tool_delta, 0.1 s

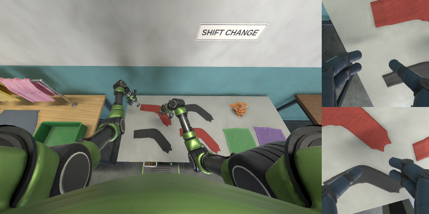R 45 834 394, 0 100 0, 95 0 -30, 44, tips 0 -31 145, 12 30 147, -12 30 147. L -240 839 504, -1 100 0, 92 1 -39, 45, tips 0 32 146, 12 -31 146, -12 -31 146. Base. Head 0 60. Camera 1831, 0 87 50, 100 0 0

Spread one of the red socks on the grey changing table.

R510502483500500525501t500500500i500500500m500500500 L527511482500500488500t500500500i500500500m500500500 B500500500
